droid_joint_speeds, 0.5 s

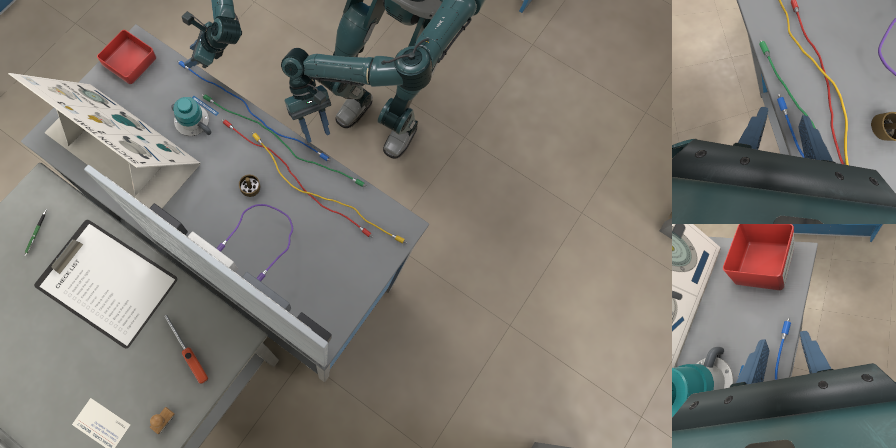R joints 88 40 -101 85 -125 94 114, 570 -338 935, 24 -57 -78, -92 -40 1, 45. L joints 89 7 -103 75 -117 102 129, 551 97 935, 30 55 -78, 87 -49 -1, 44. Torso joints 397. Base. Camera 1119 549 2431, -25 -16 -95, -59 80 2

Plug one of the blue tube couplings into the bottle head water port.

[-0.06, -0.01, -0.01, -0.13, -0.02, -0.06, 0.00, 0.72, -0.05, -0.03, 0.00, -0.15, 0.01, 0.01, 0.05, 0.71, 0.000, 0.000, 0.000, 0.000]
